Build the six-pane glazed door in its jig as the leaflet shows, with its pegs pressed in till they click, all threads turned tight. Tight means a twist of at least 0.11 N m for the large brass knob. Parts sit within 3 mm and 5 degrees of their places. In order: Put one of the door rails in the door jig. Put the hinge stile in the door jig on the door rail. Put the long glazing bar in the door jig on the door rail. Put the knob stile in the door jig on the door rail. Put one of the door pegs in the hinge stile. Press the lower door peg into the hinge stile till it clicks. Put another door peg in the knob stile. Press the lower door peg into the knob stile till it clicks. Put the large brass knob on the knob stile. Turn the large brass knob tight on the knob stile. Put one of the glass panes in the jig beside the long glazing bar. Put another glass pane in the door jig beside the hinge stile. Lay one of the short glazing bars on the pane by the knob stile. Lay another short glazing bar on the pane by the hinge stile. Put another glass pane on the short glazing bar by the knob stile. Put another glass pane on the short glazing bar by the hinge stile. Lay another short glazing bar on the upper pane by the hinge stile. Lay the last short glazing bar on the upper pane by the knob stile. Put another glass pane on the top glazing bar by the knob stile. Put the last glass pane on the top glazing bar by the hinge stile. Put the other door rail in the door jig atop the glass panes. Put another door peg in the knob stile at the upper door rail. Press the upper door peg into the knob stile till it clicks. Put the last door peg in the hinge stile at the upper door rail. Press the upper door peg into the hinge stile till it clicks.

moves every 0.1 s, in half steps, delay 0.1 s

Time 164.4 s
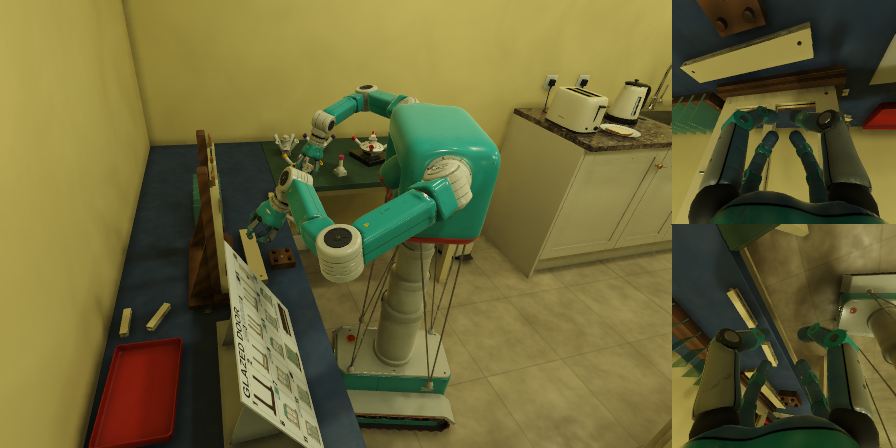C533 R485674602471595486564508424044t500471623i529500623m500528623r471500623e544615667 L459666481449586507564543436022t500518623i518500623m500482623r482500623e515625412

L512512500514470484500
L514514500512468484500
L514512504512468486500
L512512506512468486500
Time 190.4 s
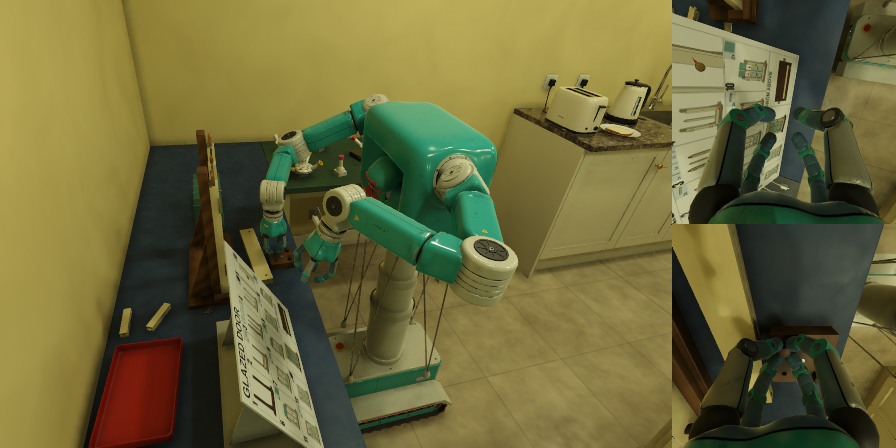C533 R466697507500600501588501453009t500489623i512500623m500511623r490500623e476638577 L499652427469595507536505593030t500522624i522500623m500478623r478500623e574606380

R502470501i487500493
R500458500
R500456500
R502468501
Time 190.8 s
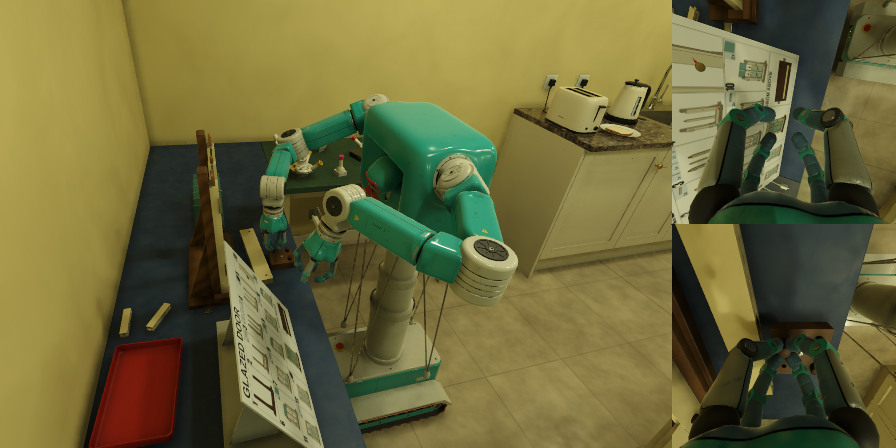C533 R466691507500600501588501453009t500489623i512500623m500511623r490500623e475634578 L499652427469595507536505593030t500522624i522500623m500478623r478500623e574606380

R502484501
R502494501
hold
hold
R502490501498498506500
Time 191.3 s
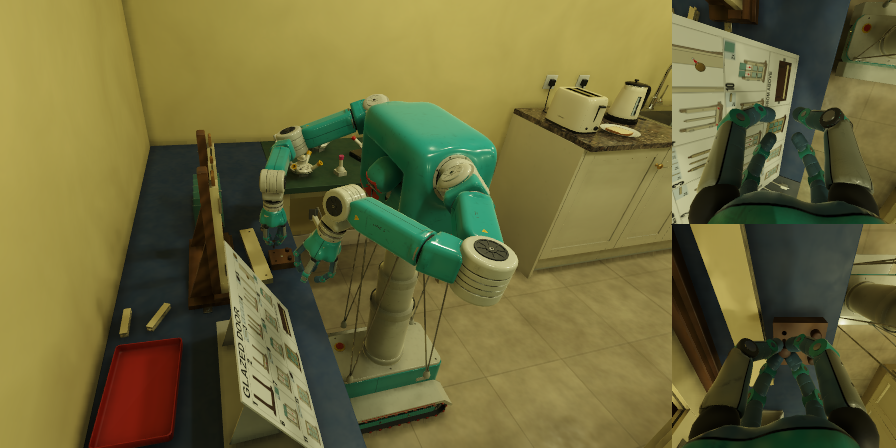C533 R466688507500600501588501453009t500489623i512500623m500511623r490500623e474634578 L499652427469595507536505593030t500522624i522500623m500478623r478500623e574606380

R501482502495498511500
R495476509492498519500
R487476517491496524500
R477476522489496530500
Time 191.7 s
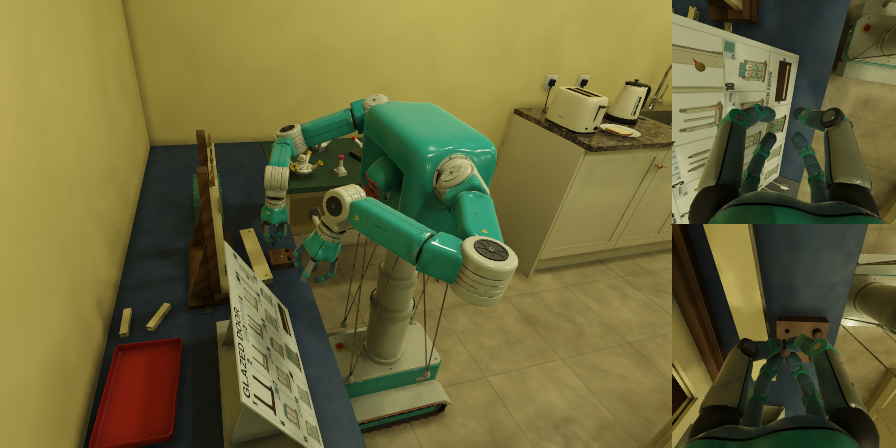C533 R465685508489599497588508454009t500489623i512500623m500511623r490500623e473632583 L499652427469595507536505593030t500522624i522500623m500478623r478500623e574606380

R469478528488496532500
R462482530488496532500
R460486530488498534500
R460490528488500534500
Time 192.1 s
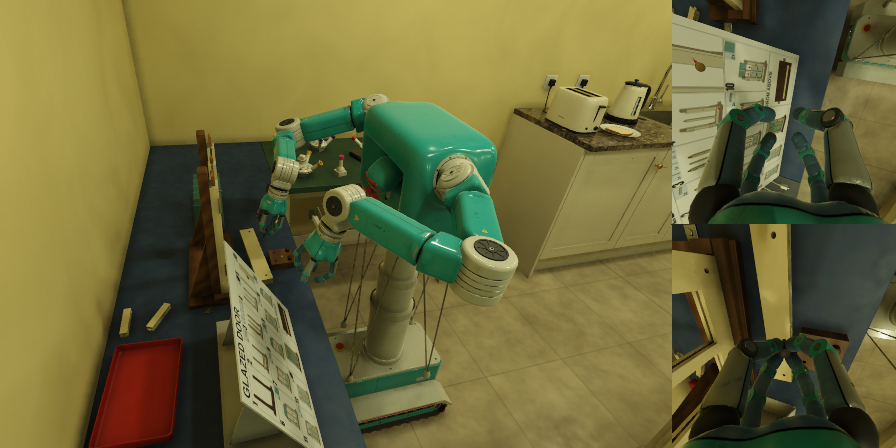C533 R457681514466593488586525455008t500489623i512500623m500511623r490500623e472630593 L499652427469595507536505593030t500522624i522500623m500478623r478500623e574606380

R460494528488500534500
R463498527488500534500
R466502523488500534500
R470508518488500534500
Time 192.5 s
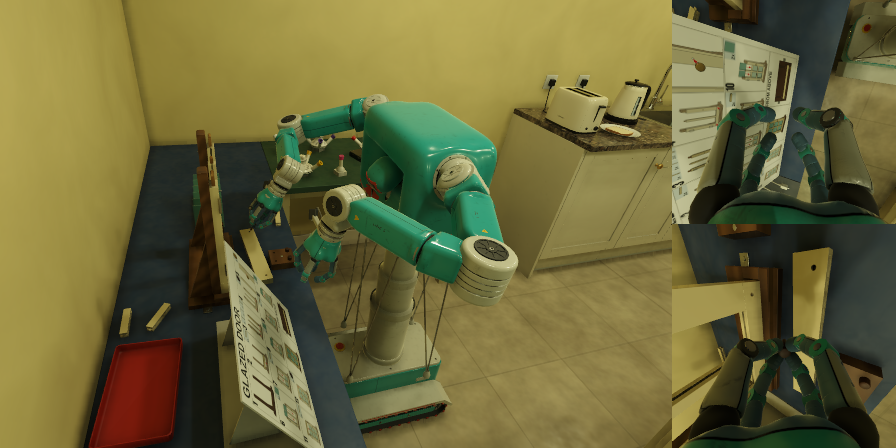C533 R448680519444580480577542452008t500489623i512500623m500511623r490500623e473632602 L499652427469595507536505593030t500522624i522500623m500478623r478500623e574606380

R472514517488500534500
R478518512488502534500
R478522510488502534500
R481524507488502534500
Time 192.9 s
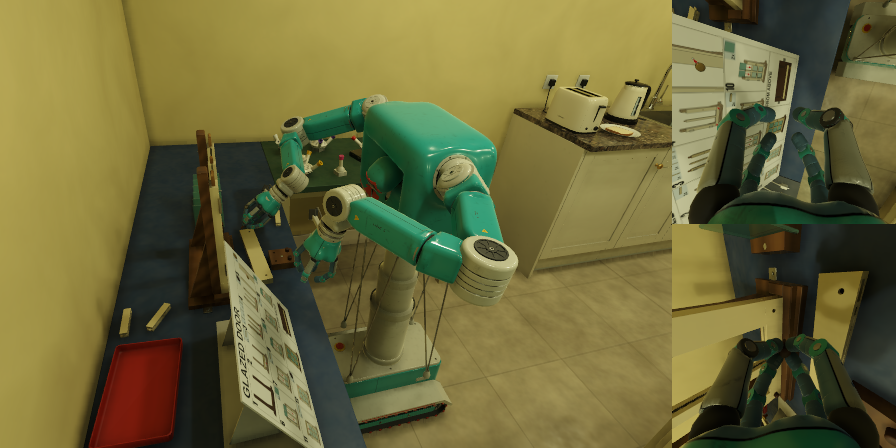C533 R442683522428564475566554448008t500489623i512500623m500511623r490500623e476636606 L499652427469595507536505593030t500522624i522500623m500478623r478500623e574606380

R483526508490504535500
R486526504489504536500
R485524500490504535500
R486520498490504533500
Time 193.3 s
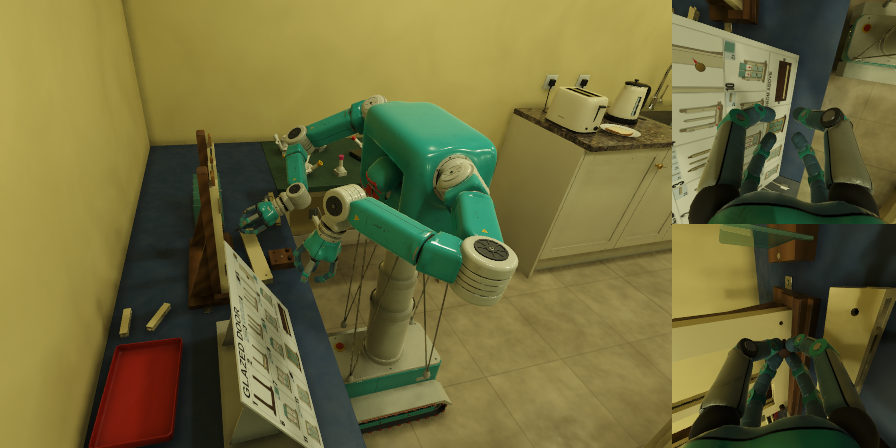C533 R437689523412539473547566441008t500489623i512500623m500511623r490500623e482648606 L499652427469595507536505593030t500522624i522500623m500478623r478500623e574606380

R488514499492502529500e514528481
R492508498494502521500
R494502498496502513500
R498500499498500508500
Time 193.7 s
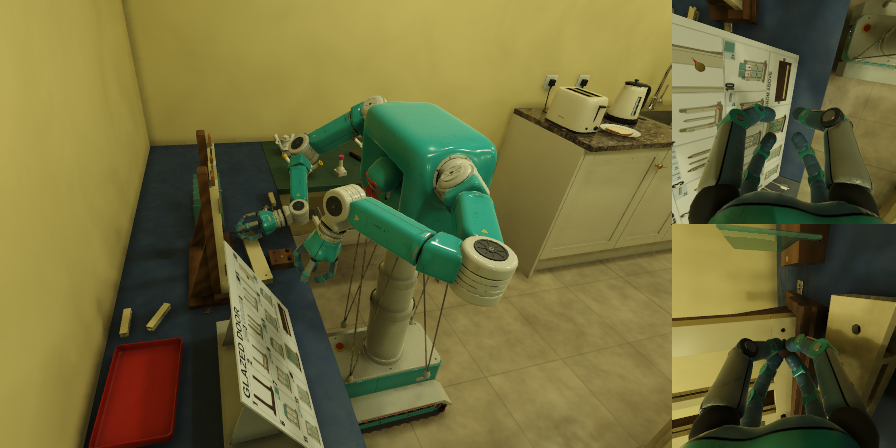C533 R434692523406520473533570437008t500489623i512500623m500511623r490500623e484653603 L499652427469595507536505593030t500522624i522500623m500478623r478500623e574606380

hold
R500498500i487500492r512499493
hold
hold
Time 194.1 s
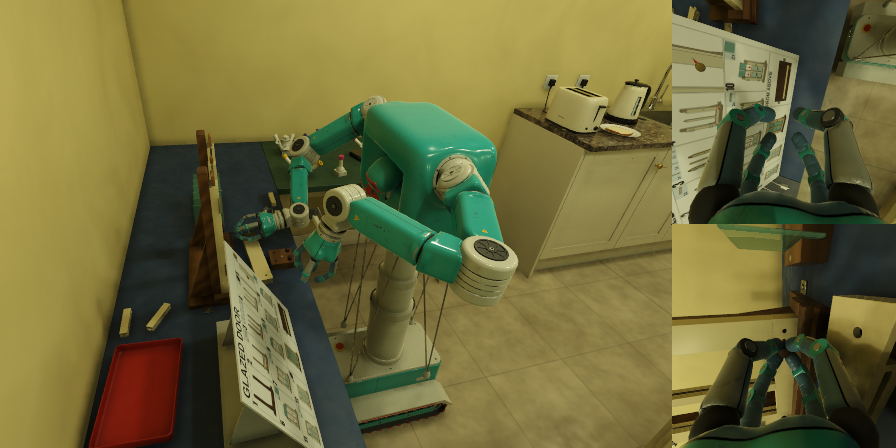C533 R433692523405518473532570436008t500489623i512500623m500511623r490500623e484653603 L499652427469595507536505593030t500522624i522500623m500478623r478500623e574606380

hold
R492500500500502500500
R484504497
R482502497501502498500
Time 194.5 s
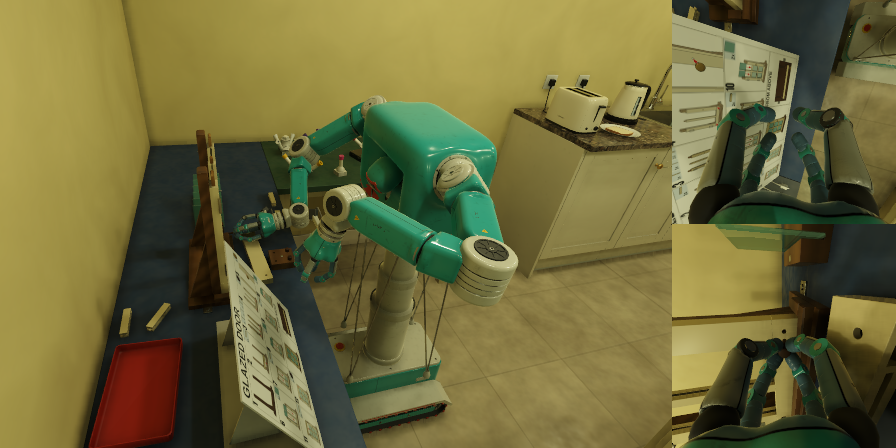C533 R433692523405518473531570436008t500489623i512500622m500511623r490500623e484653603 L499652427469595507536505593030t500522624i522500623m500478623r478500623e574606380

R485500495
hold
R498496499
hold
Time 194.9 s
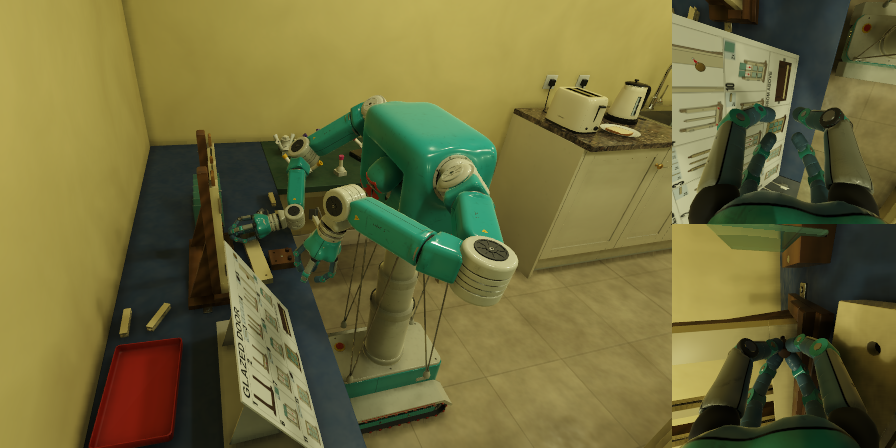C533 R429693522405519474531570436008t500489623i512500622m500511623r490500623e484653601 L499652427469595507536505593030t500522624i522500623m500478623r478500623e574606380

hold
hold
R498496499
R496496501
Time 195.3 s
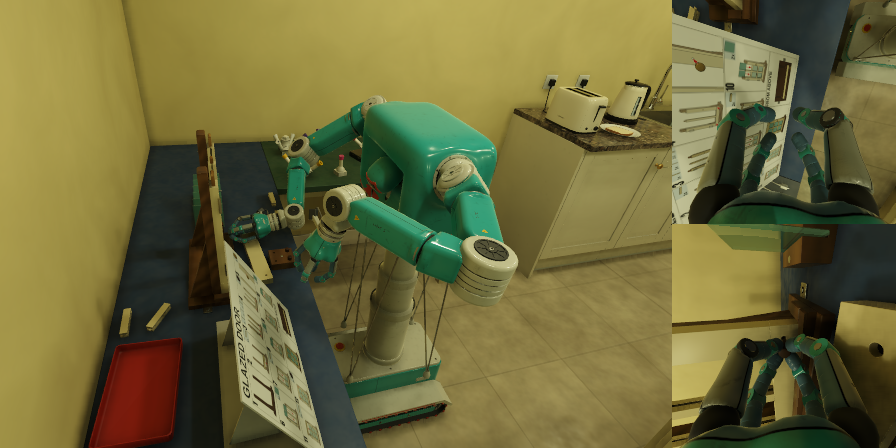C533 R429693522405519474532570436008t500489623i512500622m500511623r490500623e484653601 L499652427469595507536505593030t500522624i522500623m500478623r478500623e574606380

R494496500
R494496498
R495498496
R495500496
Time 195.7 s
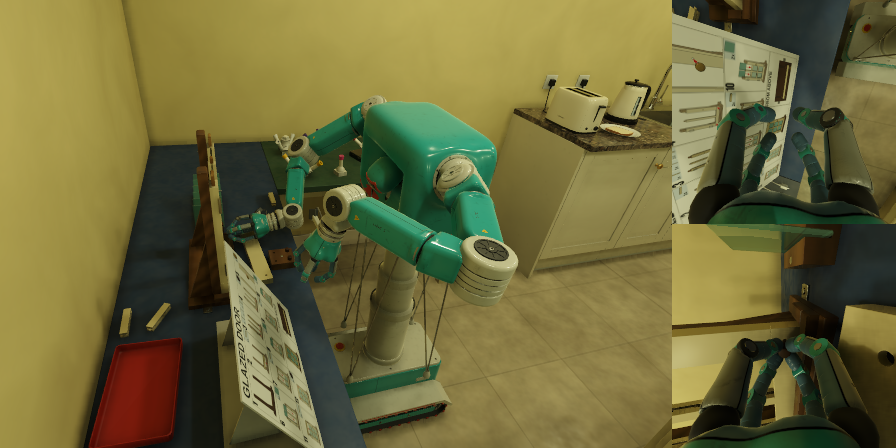C533 R428693522405519474531570436008t500489623i512500622m500511623r490500623e484652600 L499652427469595507536505593030t500522624i522500623m500478623r478500623e574606380

R496500499
hold
hold
R494500498t500513493i482499489m501481488r518499490
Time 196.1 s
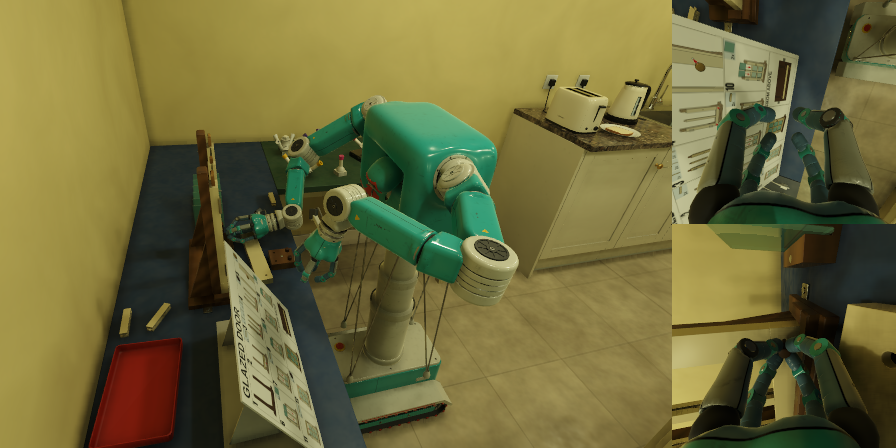C533 R428693521405519474531570436008t500489623i512500622m500511623r490500623e484652600 L499652427469595507536505593030t500522624i522500623m500478623r478500623e574606380

R490502497t500515491i479499486m501478485r520499487
R488502497i479499487r521499487
R488502497i479499487r521499487
R488502497i479499487r520499487
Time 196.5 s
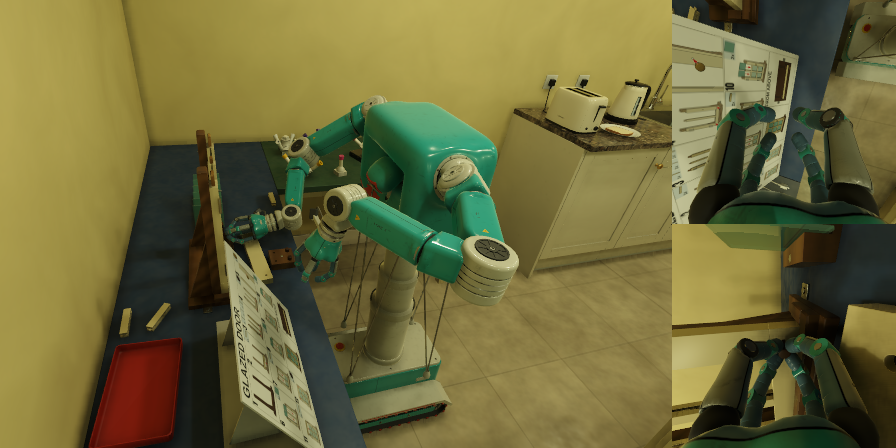C533 R427694521405518474531570436008t500490623i511500622m500511622r490500622e484653600 L499651427468595507536505593030t500522624i522500623m500478623r478500623e574606380

Rt500511494i484499491m500483490r516499491
Rt500504498i494500497m500494497r506500497
Rt500499500i501500500m500501500r499500500
Rt500498500i502500500m500502500r498500500
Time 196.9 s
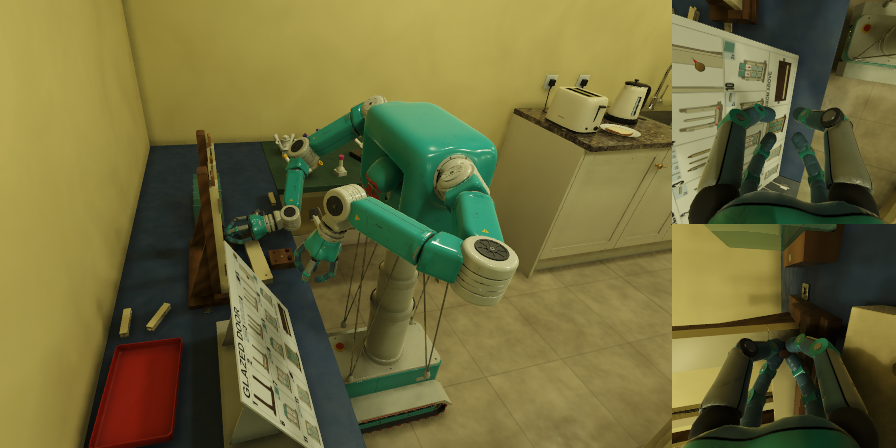C533 R426694521405518474531570436009t500489623i512500622m500512623r490500623e484653599 L499652427469595507536505593030t500522624i522500623m500478623r478500623e574606380

Rt500497500i503500500m500503500r497500500
R498498499t500497500i503500500m500503500r497500500
Rt500497500m500504500r497500500
Ri504500500
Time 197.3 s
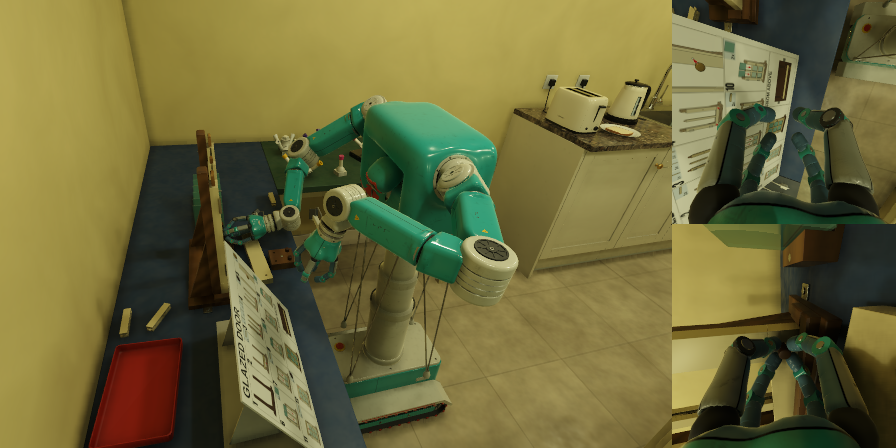C533 R426694521405519474531570436013t500486623i514500622m500513622r487500623e484652599 L499652427469595507536505593030t500522624i522500623m500478623r478500623e574606380

Rm500504501
Ri504500501m500504501
R502500501i504500501m500505501
R509500505i505500502
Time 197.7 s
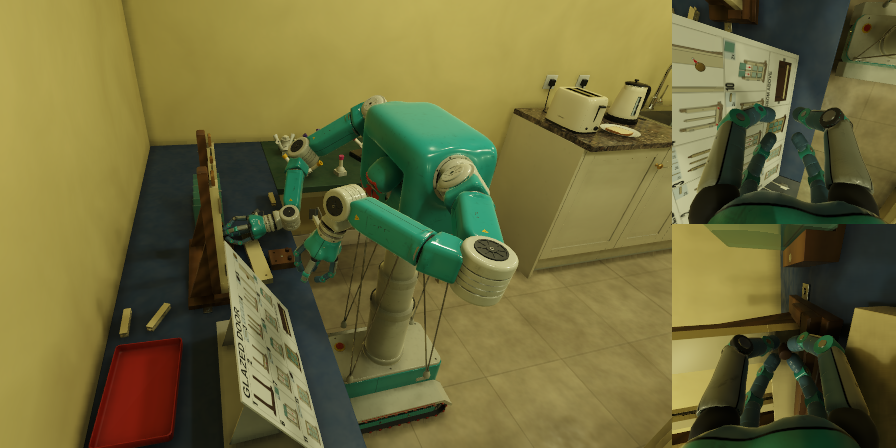C533 R426694521405519474531570436016t500484623i515500621m500514622r485500623e484652599 L499652427469595507536505593030t500522624i522500623m500478623r478500623e574606380

R519500508
R524502509m500503501
R524500509m500499501
R517500507m500498500
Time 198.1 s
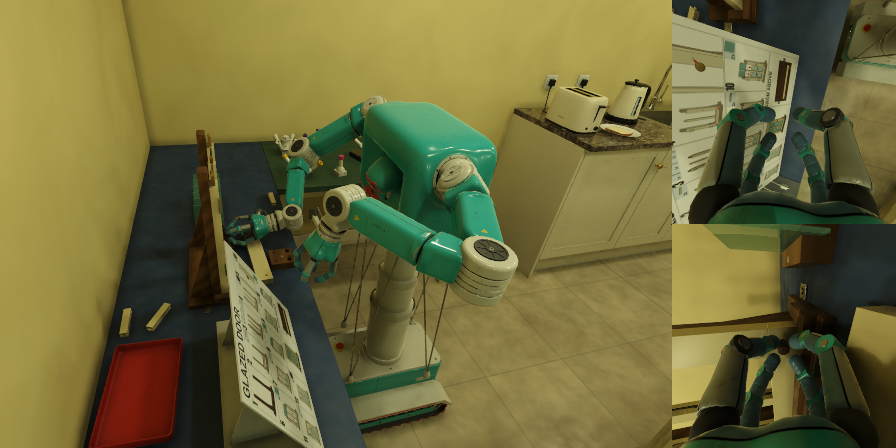C533 R428694522405519474531570436021t500484623i517500623m500518623r485500623e484653601 L499652427469595507536505593030t500522624i522500623m500478623r478500623e574606380

R508500502
Ri501500500
Rt500504500i498500500m500496500r503500500
Ri496500500r504500500
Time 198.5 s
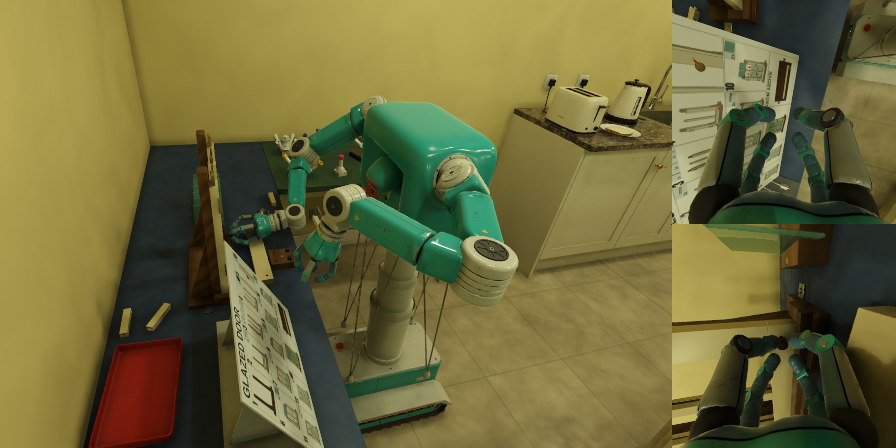C533 R430694522405519474531570436019t500484623i518500623m500517623r485500623e484653601 L499652427469595507536505593030t500522624i522500623m500478623r478500623e574606380

Rt500504500m500496500
Rt500504500i496500500m500495500r504500500
Rt500504500i496500500m500495500r504500500
Rt500504500i496500500m500495500r504500500
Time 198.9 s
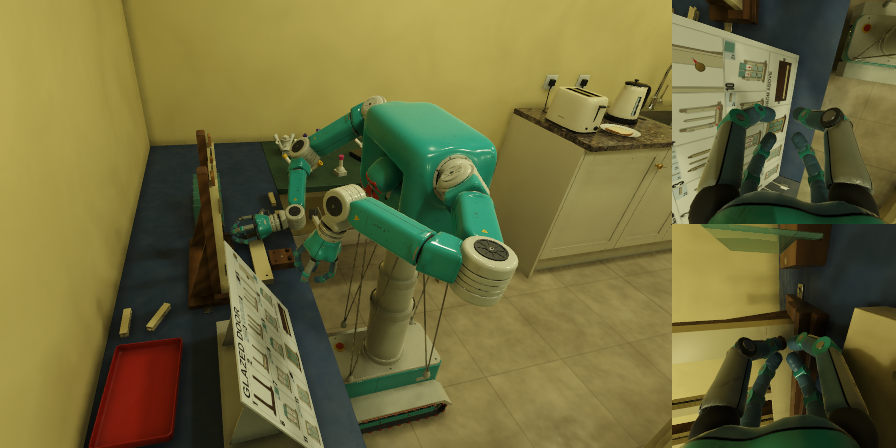C533 R430694522405519474532570436010t500489623i514500623m500513623r489500623e485653601 L499652427469595507536505593030t500522624i522500623m500478623r478500623e574606380

Rt500504500i496500500m500495500r505500500
Rt500505500i496500500m500495500r505500500
Rt500505500i496500500m500495500r505500500
Ri495500500m500495499r506500499
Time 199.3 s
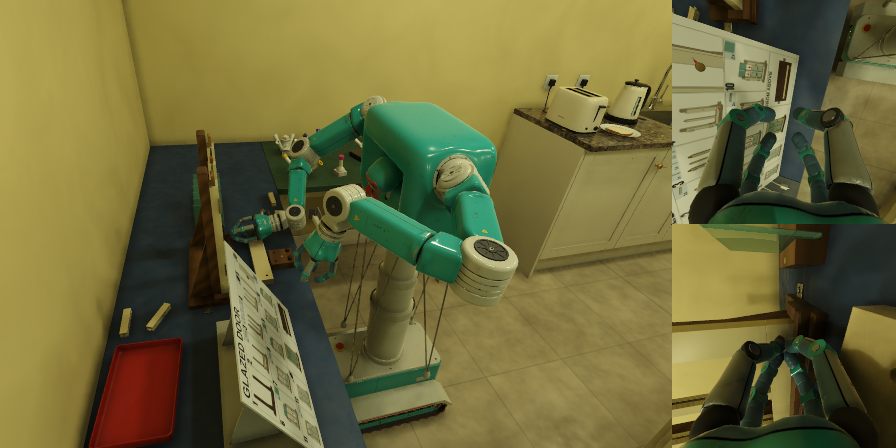C533 R430694522405519474532570436002t500493624i510500623m500508624r492500624e485654601 L499652427469595507536505593030t500522624i522500623m500478623r478500623e574606380

Rt500504499i494500500m500495499
R494498498i493500499
R488498497t500507496i493500496m500491495r510500495
R488496499t500507497m500491496
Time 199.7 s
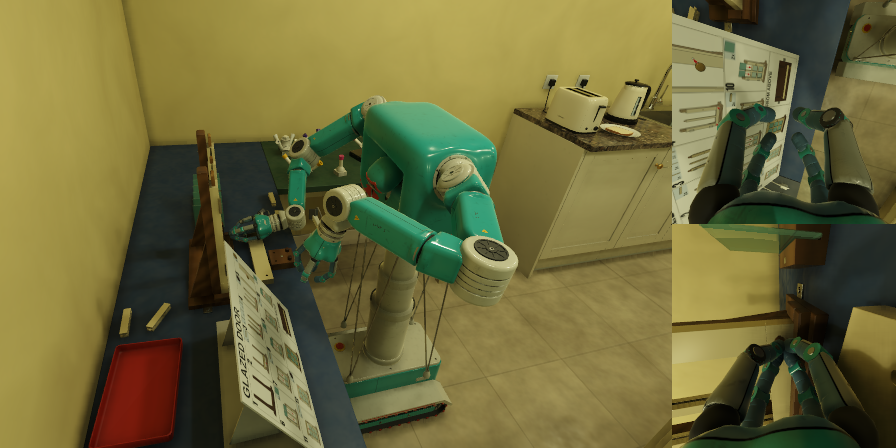C533 R430694522405519474532570436000t500493625i508500625m500507625r493500625e485654601 L499652427469595507536505593030t500522624i522500623m500478623r478500623e574606380

R485496500
R484496499t500510495i489500494m500487493r513500493
R482496499t500514491i482500489m500480487r520500488
R477496500t500518488i477500484m500475482r525500483
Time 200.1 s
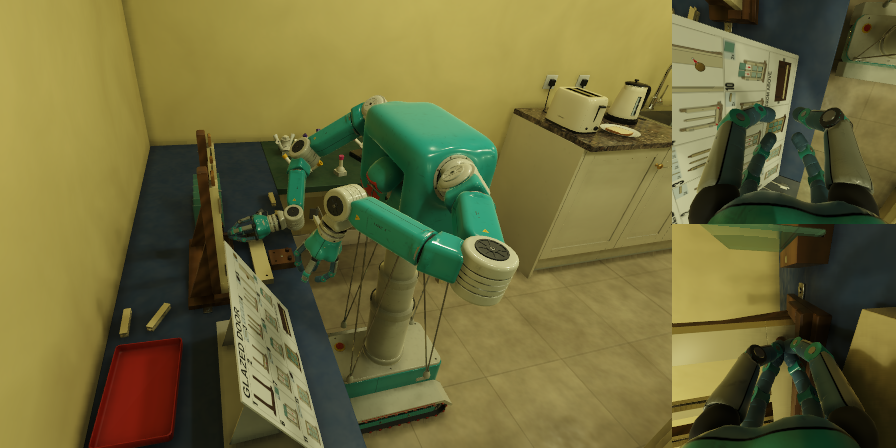C533 R429694522405519474532570436000t500494625i508500624m500506625r493500625e484653601 L499651427468595507536505593030t500522624i522500623m500478623r478500623e574606380

R477496500t500518488i477500484m500475482r526500482
Rt500518488i477500483m500474481r526500481
R483498501i477500484
hold
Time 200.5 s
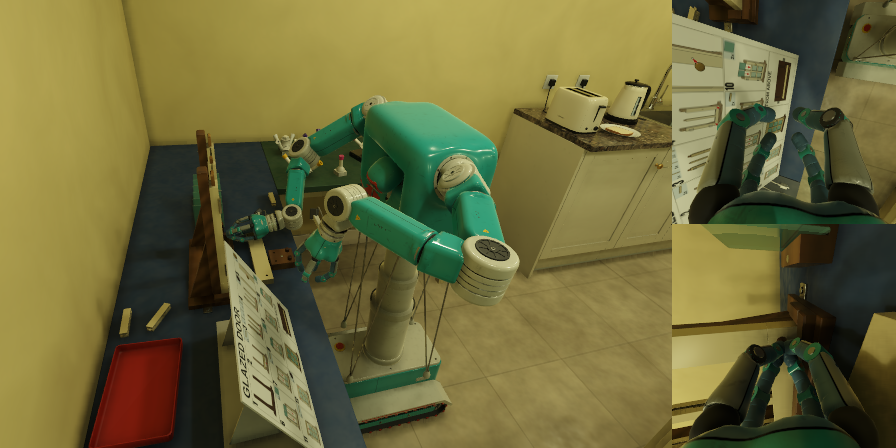C533 R428694521405519473532570436000t500495624i507500623m500505624r494500624e484653600 L500651427468595507536505593030t500522624i522500623m500478623r478500623e574606380

Rr526500482
hold
hold
R489498501
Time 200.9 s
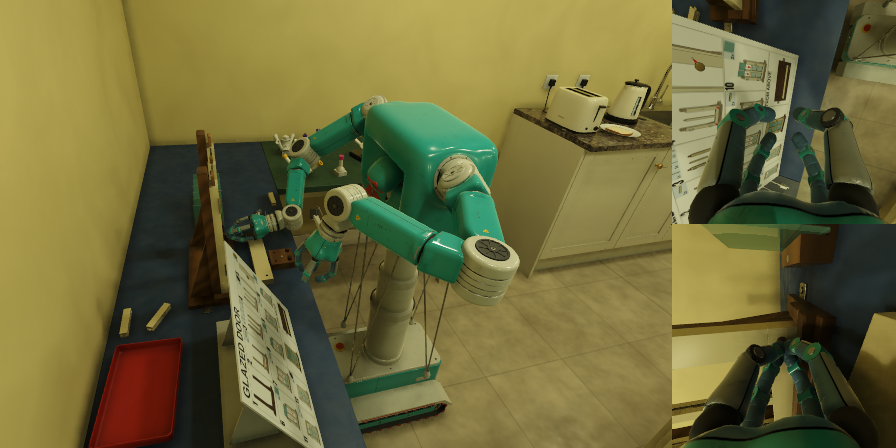C533 R428694521405519473532570436000t500495624i507500623m500505624r494500624e484653600 L500651427468595507536505593030t500522624i522500623m500478623r478500623e574606380

R496498501e495494494
R498498499
R502496501
R506496502
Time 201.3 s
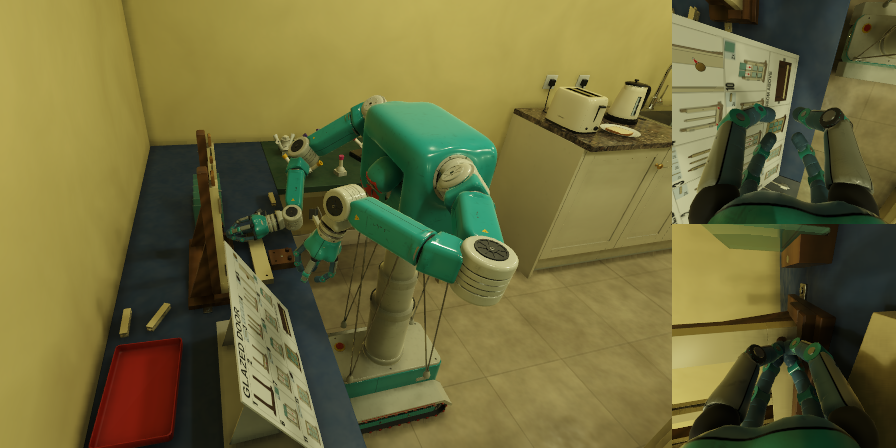C533 R428694521405519474531570436000t500495624i507500623m500505624r494500624e484652600 L499652427469595507536505593030t500522624i522500623m500478623r478500623e574606380

R508496502t500518488
R515496505
R523494507
R531490509
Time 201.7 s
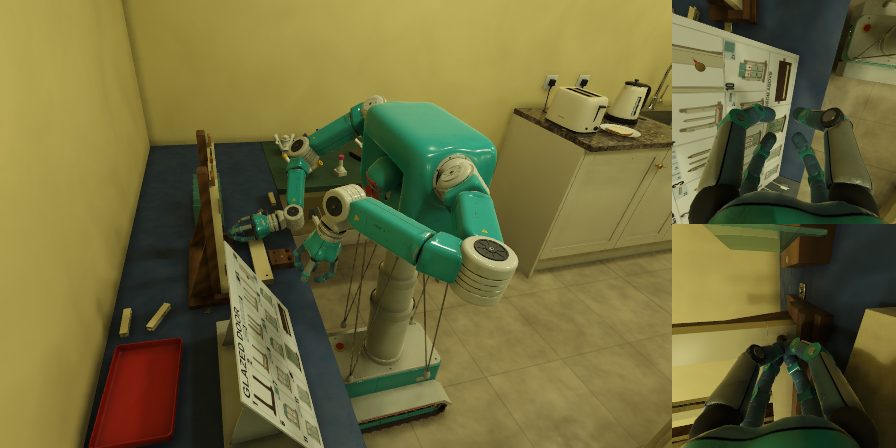C533 R429694522405519474531570436000t500495624i507500623m500505624r494500624e484653601 L499652427469595507536505593030t500522624i522500623m500478623r478500623e574606380

R536488511i478500484
R533490510t500510493i486500490m500484488r517500488
R525492507t500495498i502500497m500502496r499500496
R514494502t500483500i514500500m500515499r485500499
